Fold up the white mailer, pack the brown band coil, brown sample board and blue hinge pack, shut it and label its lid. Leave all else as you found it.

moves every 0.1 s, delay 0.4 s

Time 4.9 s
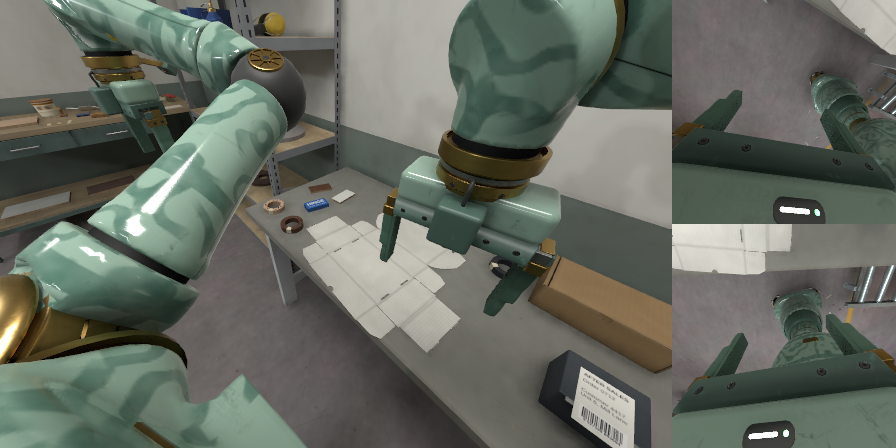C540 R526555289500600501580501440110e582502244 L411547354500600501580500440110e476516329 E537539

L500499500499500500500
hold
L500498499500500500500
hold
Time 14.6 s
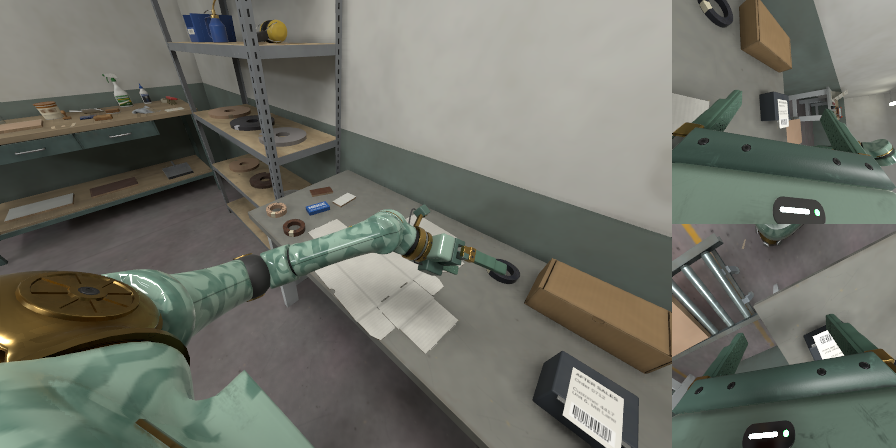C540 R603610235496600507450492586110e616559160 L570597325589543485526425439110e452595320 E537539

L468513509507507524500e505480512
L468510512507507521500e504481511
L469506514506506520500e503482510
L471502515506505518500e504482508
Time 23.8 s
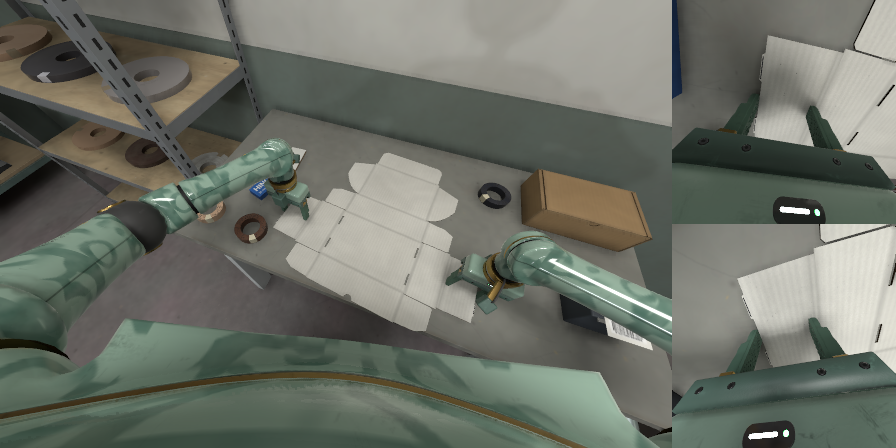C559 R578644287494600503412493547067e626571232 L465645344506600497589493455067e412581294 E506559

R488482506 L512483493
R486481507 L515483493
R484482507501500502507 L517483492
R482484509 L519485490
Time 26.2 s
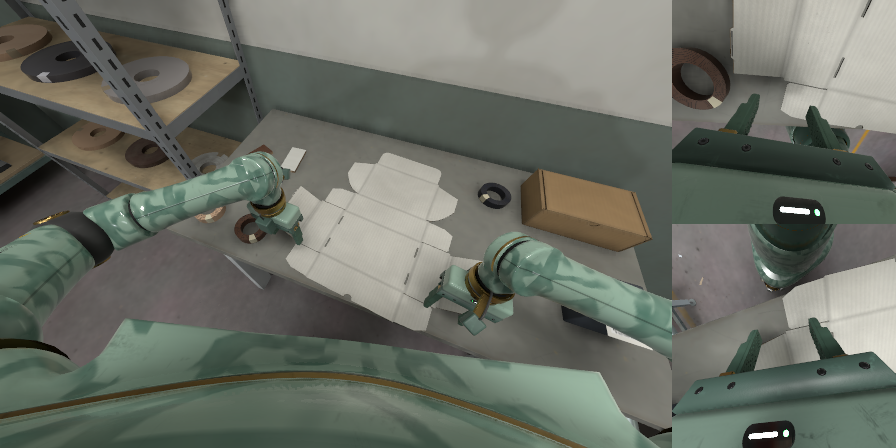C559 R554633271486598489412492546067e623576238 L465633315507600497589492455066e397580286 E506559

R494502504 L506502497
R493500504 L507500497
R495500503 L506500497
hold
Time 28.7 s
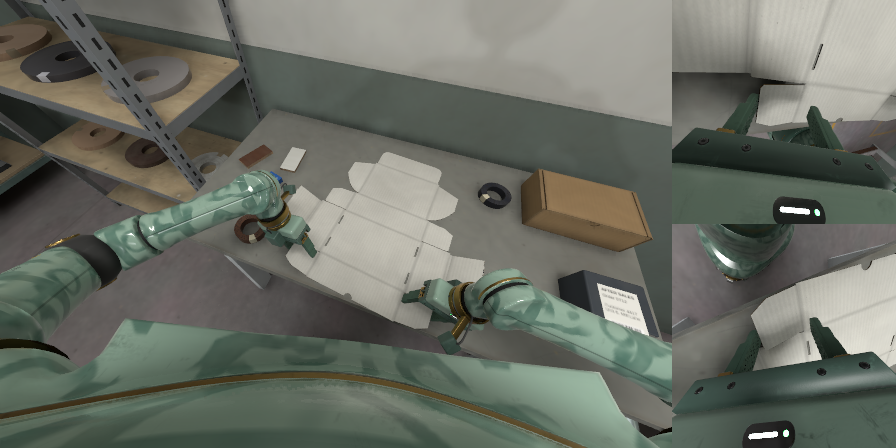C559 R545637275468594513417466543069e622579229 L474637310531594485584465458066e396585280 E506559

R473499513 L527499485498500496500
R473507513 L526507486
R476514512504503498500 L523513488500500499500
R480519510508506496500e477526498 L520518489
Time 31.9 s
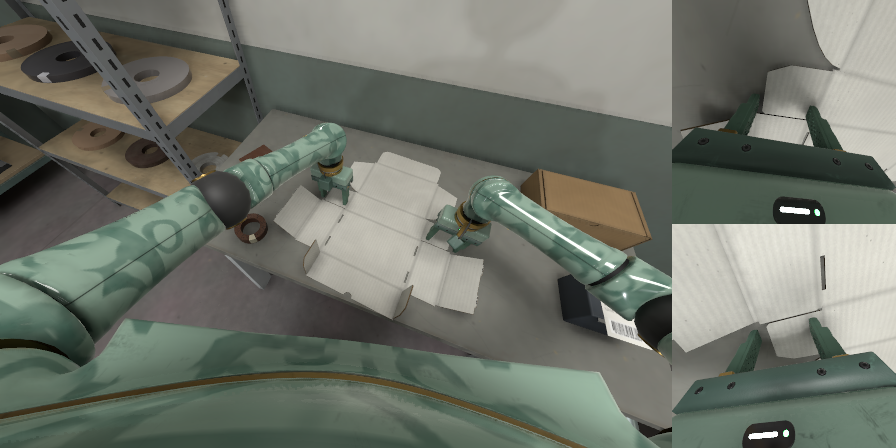C559 R572644319494600504412493547067e612580256 L495645358507600496589492455066e450573303 E506559

hold
hold
R497502501
R496502500 L501501499 B500498501
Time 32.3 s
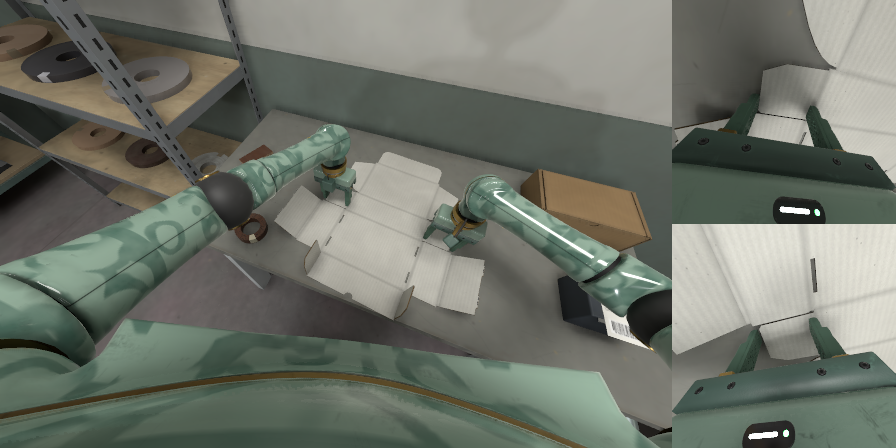C559 R570645320495600503412494547068e611581258 L496645357506600497589493455066e451574302 E506559

R494502499 L499501499 B501495503
R492502497501500502500 L498502499499501499500 B502491505
R491502497 L497502498 B502489506
R490502497500501502500 L496502499500501499500 B502488507
R490502496 L495502499500502498500 B502486508
R489502496501501502500 L494501499 B502485509
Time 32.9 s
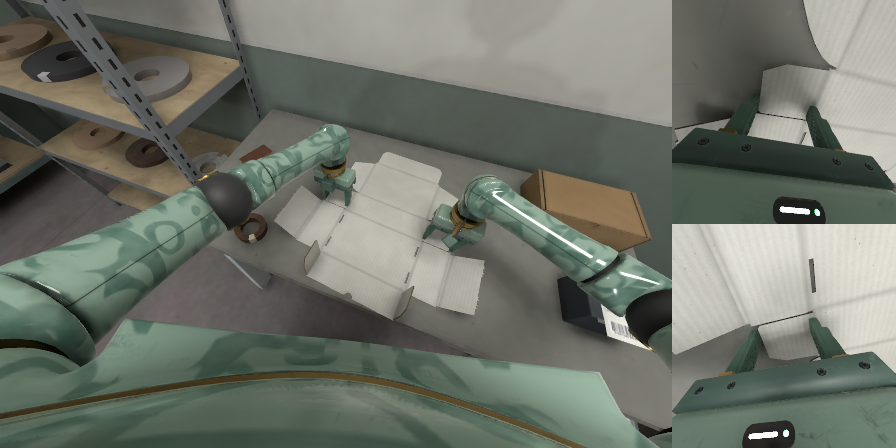C559 R569645320495600503412494547068e611581258 L496645357506600497589493455066e451574302 E506559

R488501496501501502500 L494502499499502499500 B502485509
R489502496501501501500 L494502498499502499500 B502485509
R488502496501501501500 L494502498500502499500 B503485508
R489501496501501502500 L494502498500502499500 B503486508
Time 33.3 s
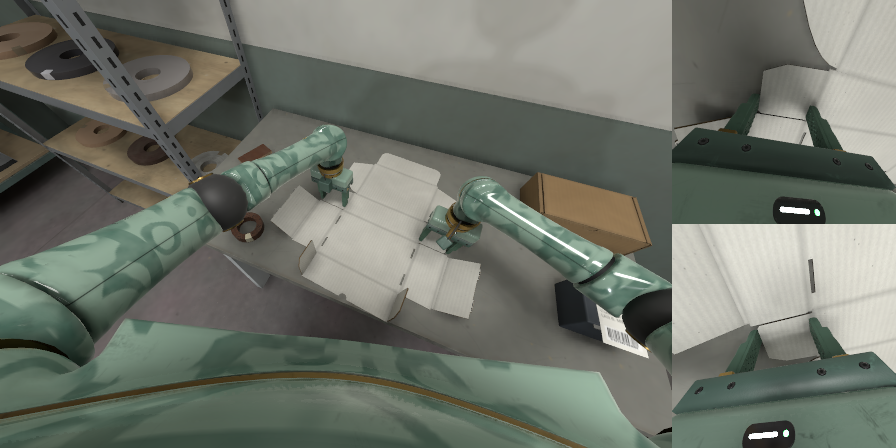C559 R566645318495600503413494548067e610582258 L494645357506600497588493454066e448575302 E506559

R491501497501501502500 L495502499 B502488507
R492501498 L497502500499501499500 B501491505
R494502499501500501500 L498502499 B501493504
R495502499 L499502499 B501495502
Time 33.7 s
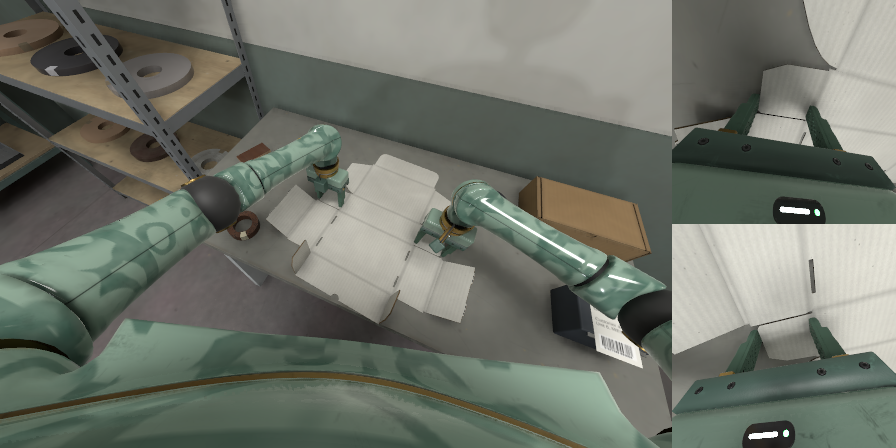C559 R562645316495600503414494551067e609582258 L491645357506600497587493451066e445576302 E506559

hold
hold
R499501501 L502501499499501498500
R498497501501500502500 L502497499499502498500
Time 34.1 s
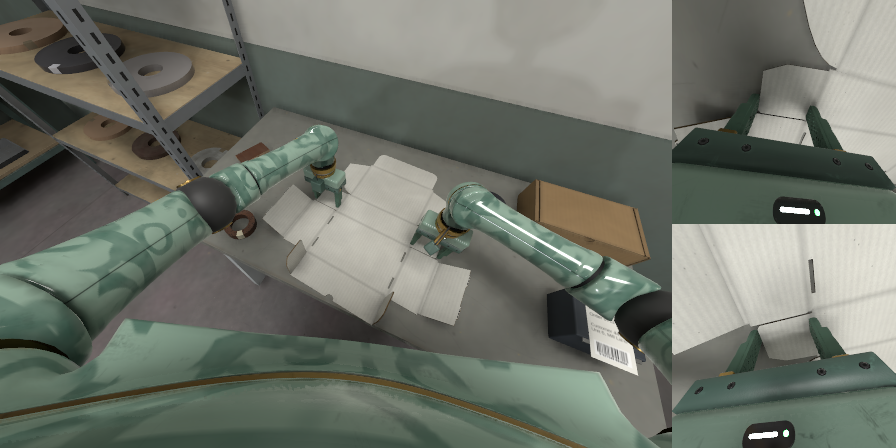C559 R560645315494600504415493552067e609583258 L489645356506600497586493450066e443576302 E506559

R497493502501500503500 L503493498499502497500
R495487502 L505487497
R494483502 L507484496
R492482504 L508483495
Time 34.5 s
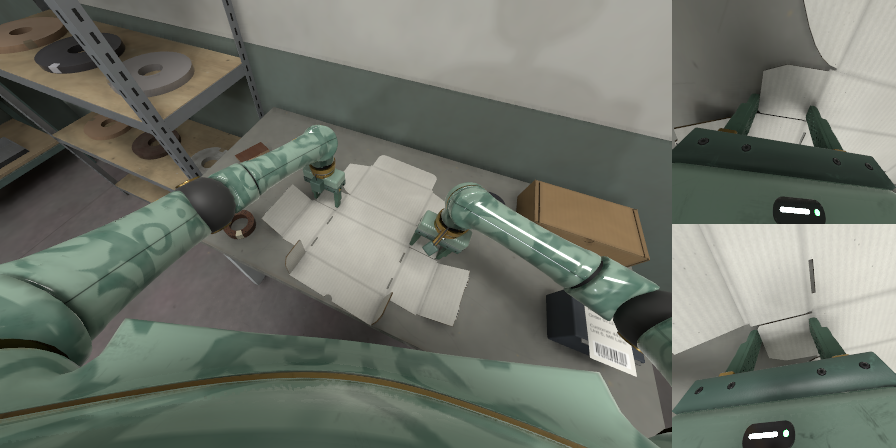C559 R559645315495600504415493552067e609583258 L489645356506600496586493450066e443576302 E506559

R493485504501500502500 L508485495499501498500
R501495498503500505500 L500495500497501495500
R509507492505500508500 L492507505495501491500
R509515493506500511500 L492516504494500489500
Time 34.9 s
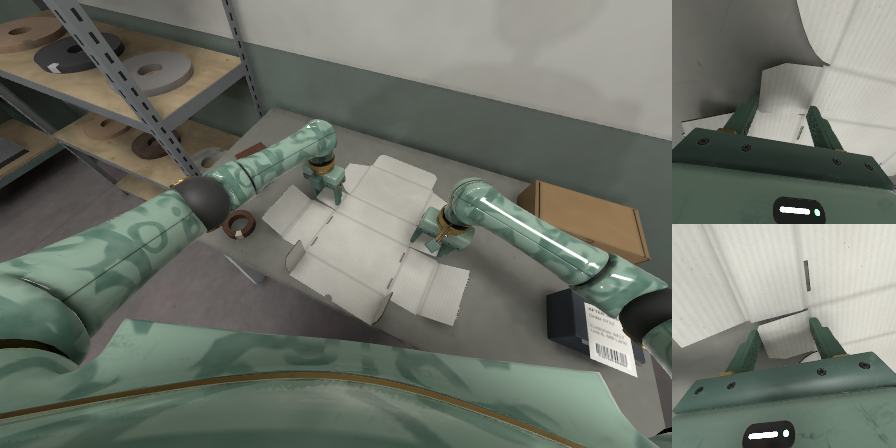C559 R559640315493600504415492552068e610581258 L489641356507600496586492449067e441576302 E506559

R502515498507500512500 L498516500494500489500
R495507502507500511500 L505507496494500490500
R492496505506500509500 L508495495494500490500
R489481506506500510500 L510481494494500490500
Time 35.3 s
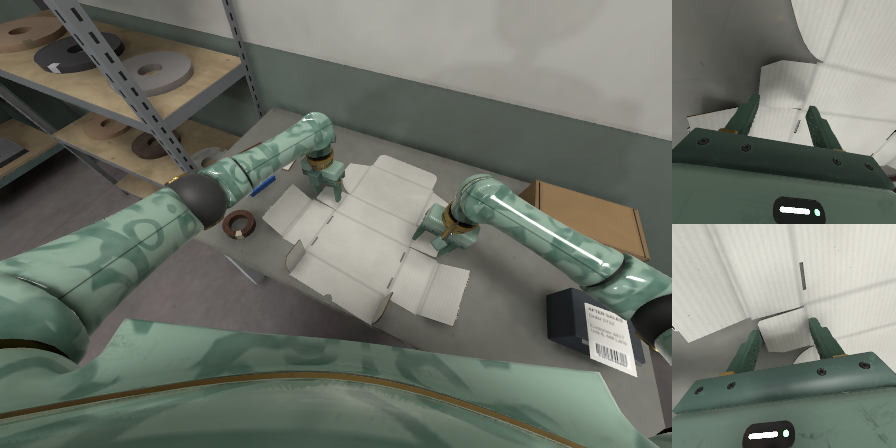C559 R560638314488599507416486552066e613580255 L488639356512599493584486448066e439575302 E506559

R485470508507500512490 L514471491493500488491
R479467511508500512500 L521468487493500488500
R478473514507500511491 L522474486493500489491
R476480515506500509500 L522481486494501491500
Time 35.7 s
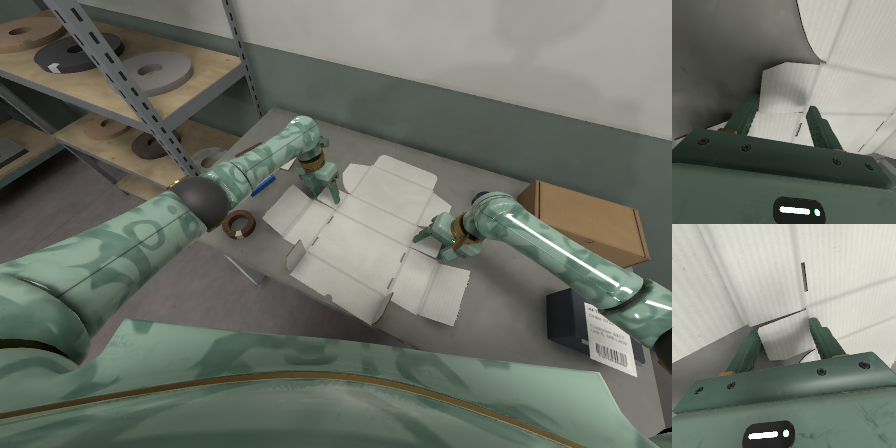C559 R559641315474595515419470550068e615581248 L489642356526595484581469451067e440576302 E506559

R475489515504500507500 L524490484495501493500
R474500515502500504500 L526499483
R474508515501500502500 L526507484
R477514513 L523513486
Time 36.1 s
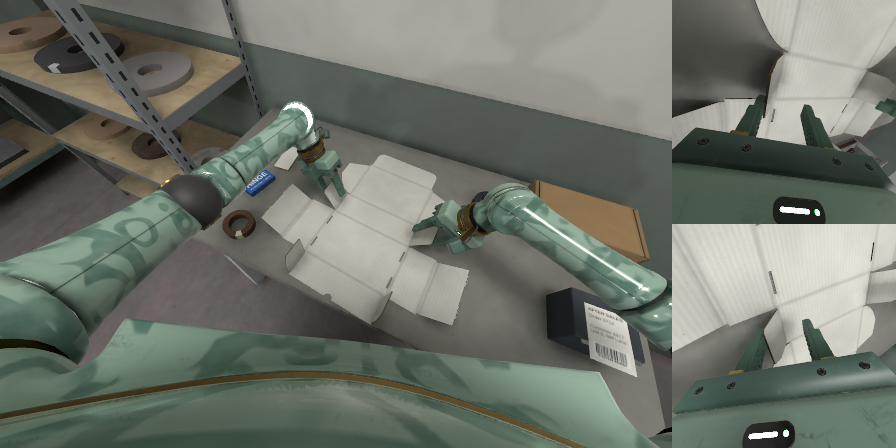C559 R553630319460589524424454546050e617580247 L496630352541588477576453454050e437576302 E506559

R481517511 L519518488
R486520508 L514520490
R489520506e484513501 L510520493
R493518503 L506518496
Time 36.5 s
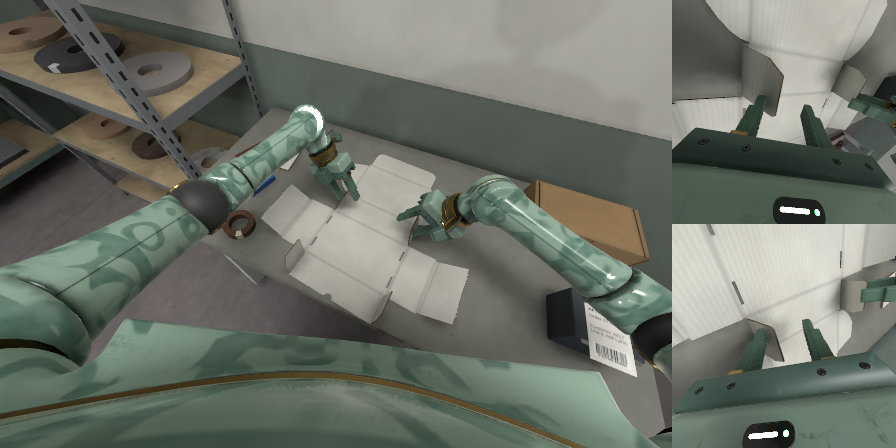C559 R542629325455585527428447544050e611584252 L506629346546585473572447456050e441578301 E506559

R497512501 L503512497
R502495499498500497500 L498495500502500503500
R506481496496500493500 L494482503504500506500
R516471491494500489500 L483472511507499510500
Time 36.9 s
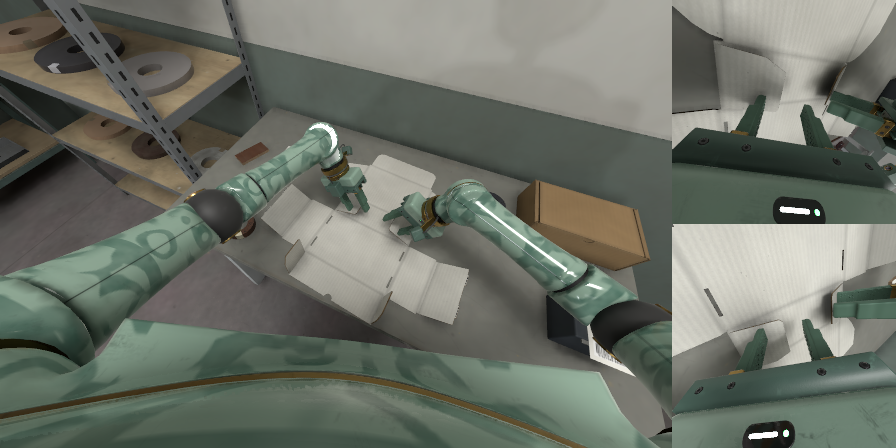C559 R536638329454585527428447544050e602591255 L513638342546585473572447456050e447581298 E506559

R526471484492500486500 L474471514508500514500
R533478480490500484500 L468478519509500516500
R534487480488500484490 L467486518511500516490
R524495488487499489500 L469490500514499515500
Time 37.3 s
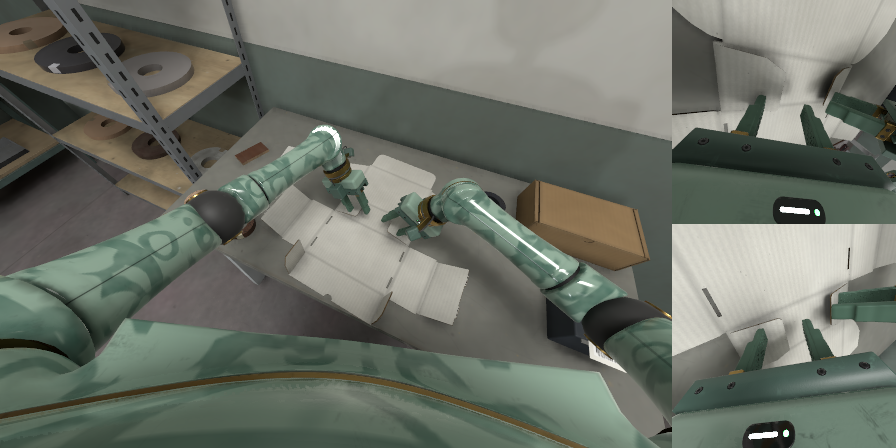C559 R536636329458587525425452546050e603589257 L512636342542588475575452454050e445580298 E506559

R513501498486499496500 L473489478517499512500
R505505504485499501500 L475491464519499508500
R505506506483498502500 L473494456519499500500
R506507507481498502500 L470498449519499492500
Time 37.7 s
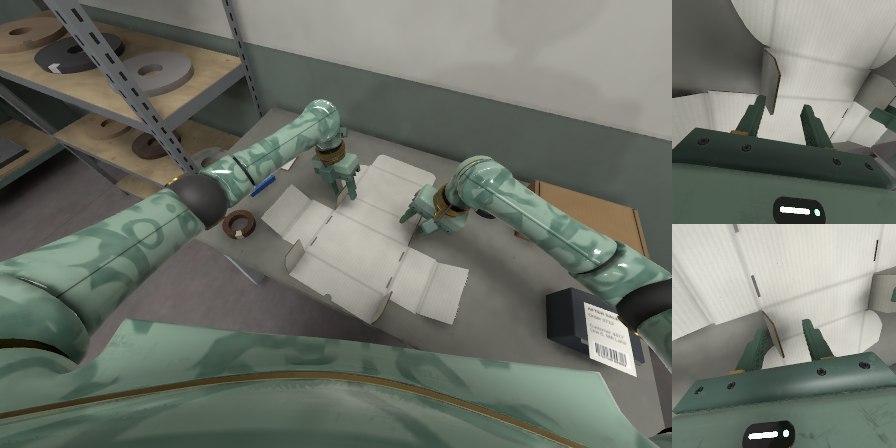C559 R548627322478597513418474550049e609579262 L500627349522597488583475450045e438575303 E506559

R506507508480498502500 L467500444519500488500
R505507507480498502490 L467501443520500487500
R504508506484499503500 L472505451521500486500
R504510505488500504500 L478509461523500485490
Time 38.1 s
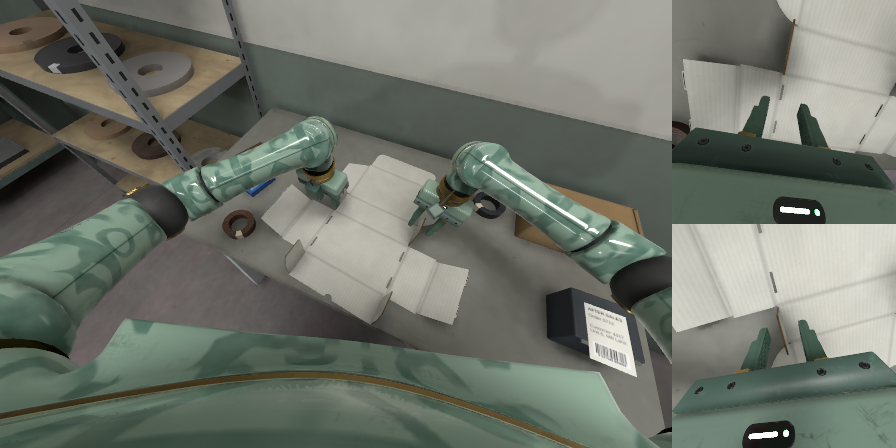C559 R552629322479597491416487553040e606576269 L489623337511598515585499448040e418579297 E506559

R503511503491500505500 L485513473524500485500e460497442
R502511502493500504500 L491516482524500485500e471497450
R502511502493500504500 L494519487523500486500e483500457
R502512503492500505500 L495524489519501488500e493505462
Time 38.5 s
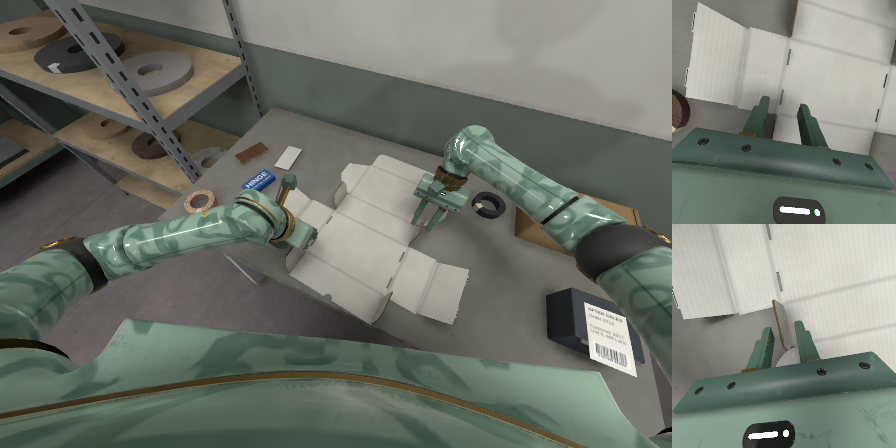C559 R554632325476590464415498553030e596574279 L476624315527586543586499448040e392585275 E506559

R502511502493500505500 L496526490515501491500e499508470
L498517493508501495500e502506483
R501502500499500500470 L500506497503500498470
hold
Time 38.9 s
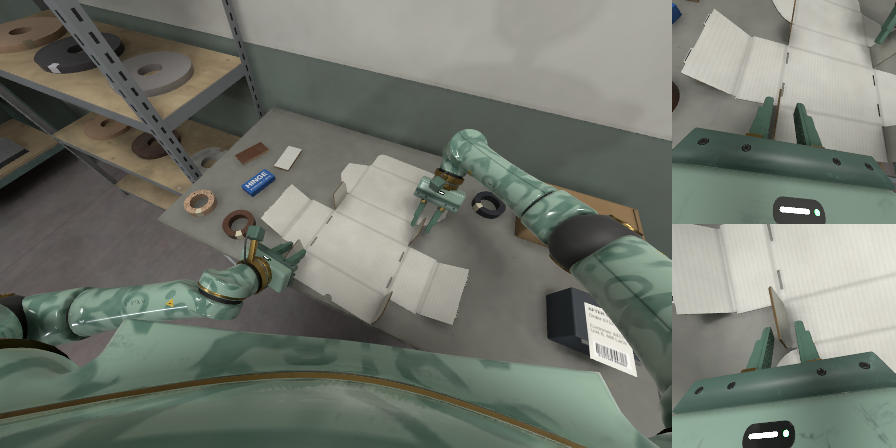C559 R555637327470583454415499553030e588574284 L471631307541560568586500449030e379585253 E506559

R500500500
L500500500
hold
hold
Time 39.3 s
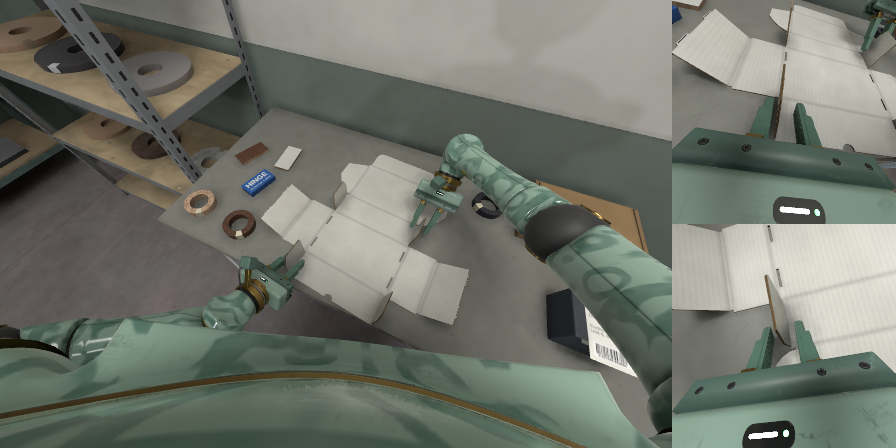C559 R555640327466579448415498553026e581574287 L470638304547547575585500447016e379587245 E506559

R499498499504500499500 L501499501496502503500
R498495498509500496500 L503498503491502505500
R498493496513500493500 L504496505485501508500
R497491495516500491500 L505495506481501510500
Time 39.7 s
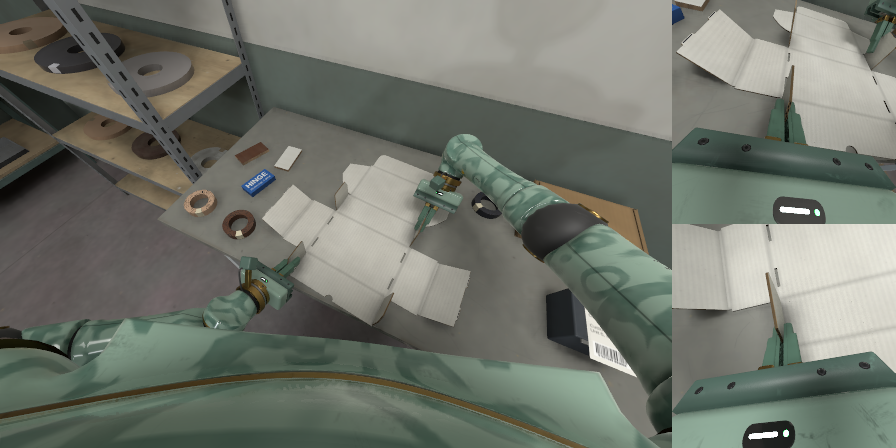C559 R555640327467579448415499552002e580574288 L470638304546546576586500448002e379587245 E506559

R496491494518500490500 L506494508479502512500
R495491493519499490500 L507495508479501512500
R493491493519499490500 L508495509478501512500e522502541
R493491492518499490500 L508496509478501512500e526500543
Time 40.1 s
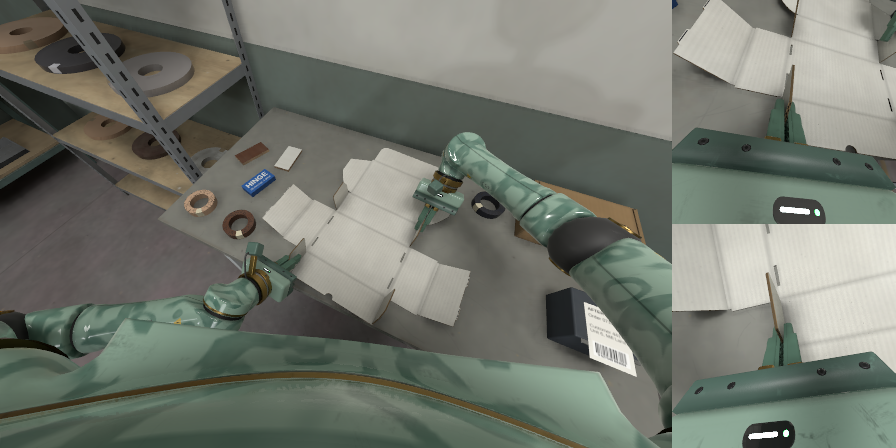C559 R555638326474588460415499552002e590575283 L471637306541562567586500448003e380586250 E506559

R492493492517499491500 L508498510479501511500e529498541
R492494491517498491500 L509499510479500511500
R491495490517498490500 L509501510479500511500
R491496490517498490500e500509491 L509502511479499511500
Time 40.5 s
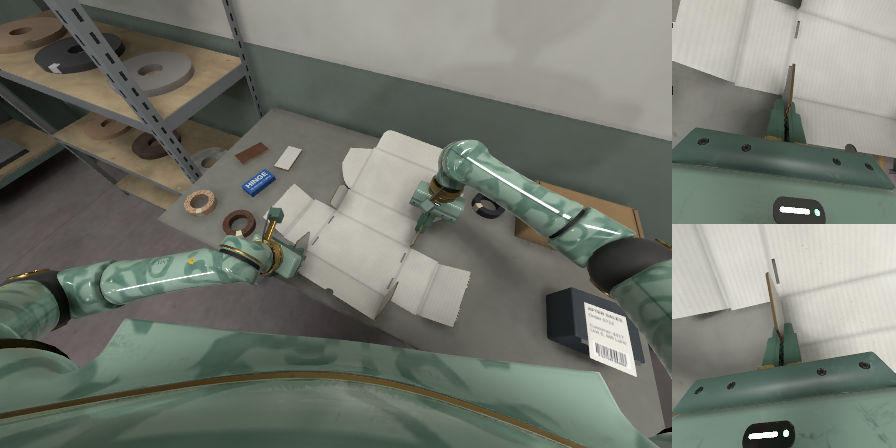C559 R554634324490599487415499553002e601575274 L472634309527586543585500448003e386587265 E506559

R491497490517498490500 L509504511479499511500
R490497490517498490500 L509506511480499511500
R490498490517498490500 L508507510480500511500
R490499490517498490500 L508509510480499511500
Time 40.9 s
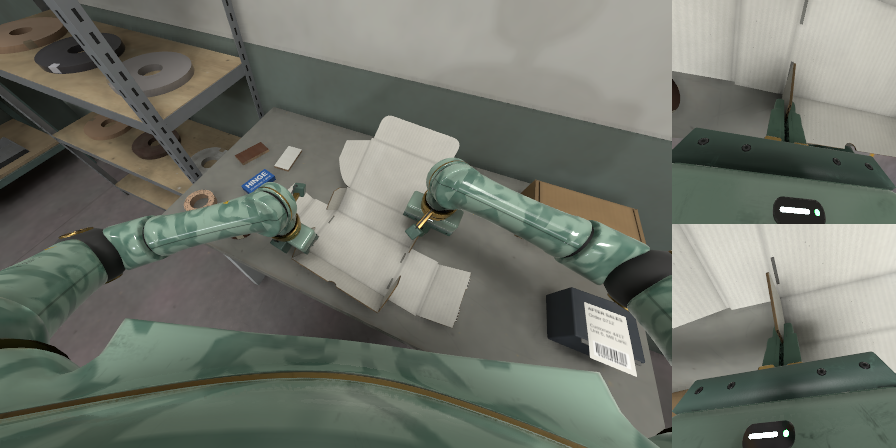C559 R552631321508599514415499552002e605576270 L475633313509599513585499448002e399585283 E506559

R490501490517498490500 L507511509480499511500
R490501490517498489500 L506512509481499510500
R490503490517498489500 L505511506485499508500
R490504490517498490500 L503510504489499505500
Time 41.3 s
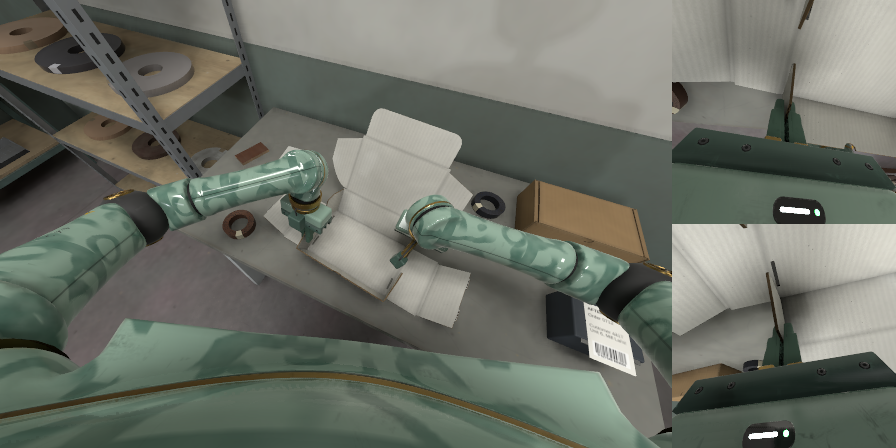C559 R549630317523589539415499552002e603581267 L477633317491598482585499448002e414578297 E506559

R491505492514498491500 L502508501
R492506494509498494500 L501506500499499499500
R494506497504498497500
L501505499500499498534
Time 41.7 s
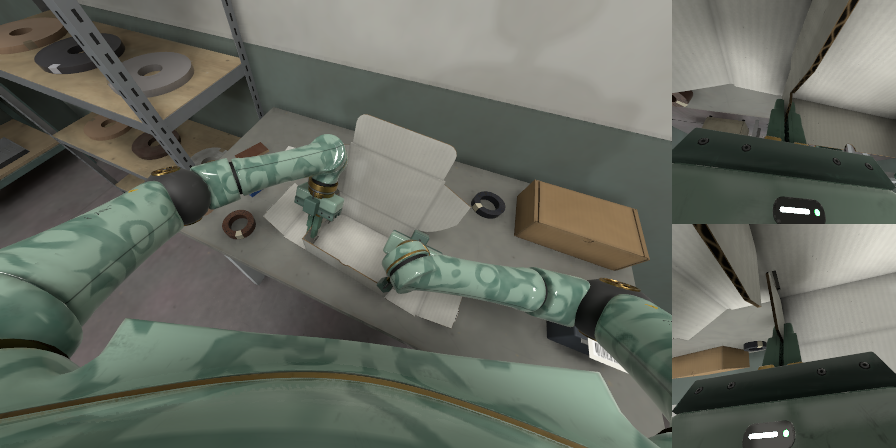C559 R547631313536570561414499552002e598589263 L479635320476587457586499449002e433573304 E506559

hold
hold
hold
L500498501502500499500
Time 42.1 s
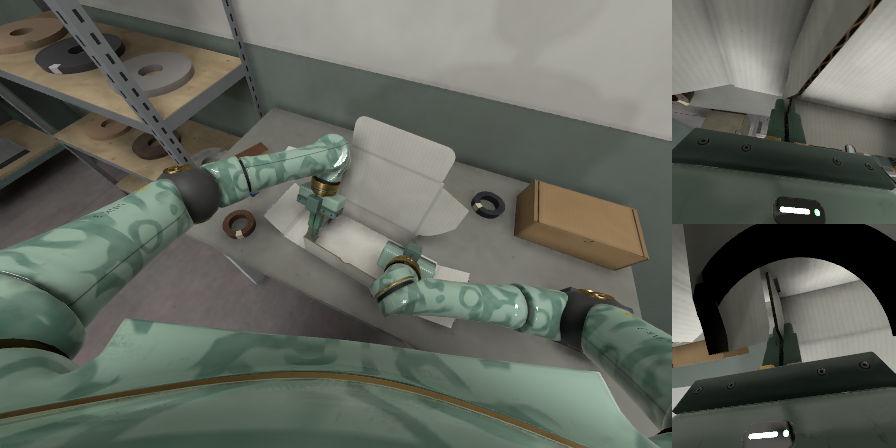C559 R546631311541559569414499551002e594594261 L480636321474585454586499449003e437572305 E506559

L500488503507500497500
L501475505512500494500
L502466508517500490500e466491502
L500465511519500488464e464495498
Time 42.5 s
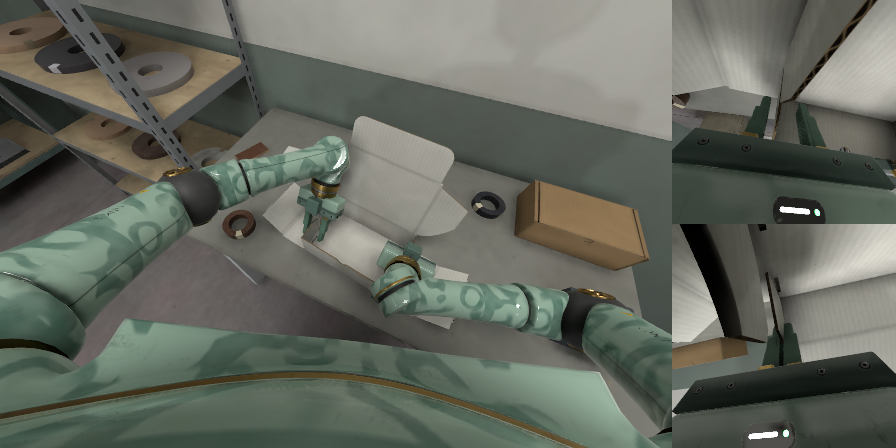C559 R545631311540560569414499551002e594593261 L480637320476586454586497450036e437573304 E506559

R499505499501500498500 L487475520517499484500
L472487528513499482500
L458498534508499482500
L452503536503499484500
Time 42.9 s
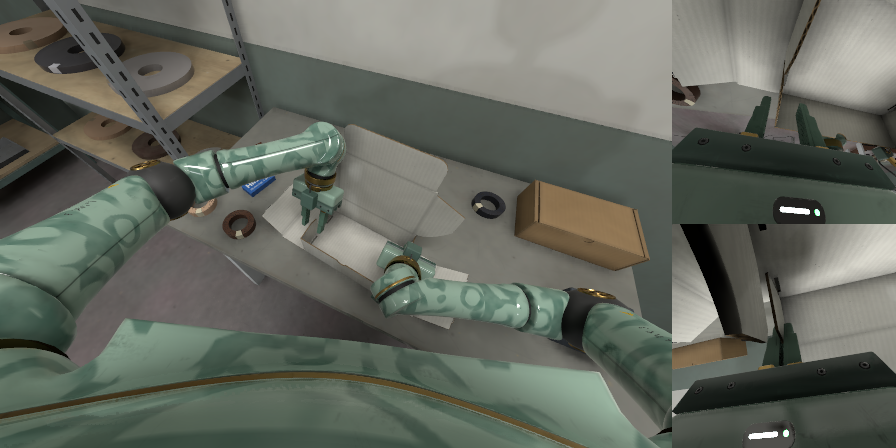C559 R545631311539561569414499550002e594593261 L481626323485595472586498449036e427570305 E506559

L450510536500499486500
R500505500 L451516534498499489500
L458525527497499492500
L468532520497500494500
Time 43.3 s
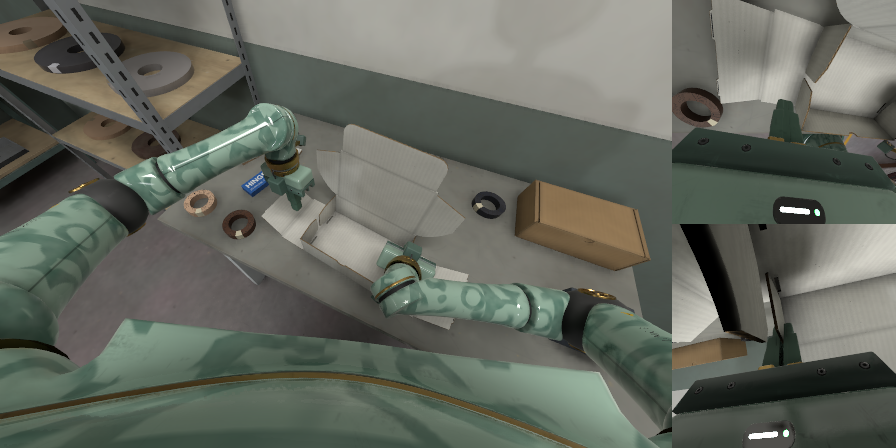C559 R545631310539561569413499550002e594593260 L468621335510599489585486449000e408573298 E506559

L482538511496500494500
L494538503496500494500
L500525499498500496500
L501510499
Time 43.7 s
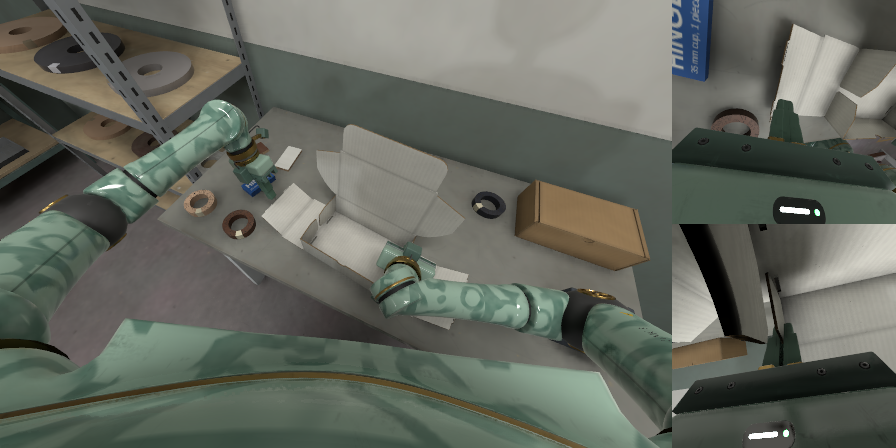C559 R545631310539561569413499550002e594593260 L449629347525596486582471451000e400575292 E506559

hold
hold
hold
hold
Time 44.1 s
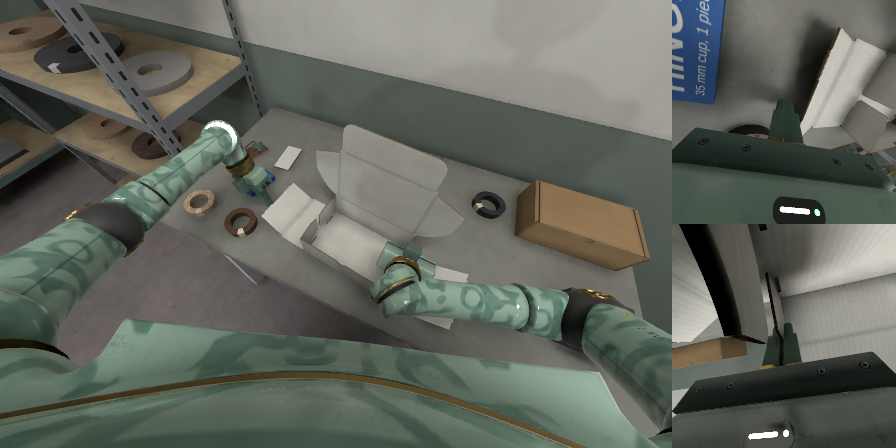C559 R545631310539561569414499550002e594593260 L445641349532593482580463452000e405580291 E506559

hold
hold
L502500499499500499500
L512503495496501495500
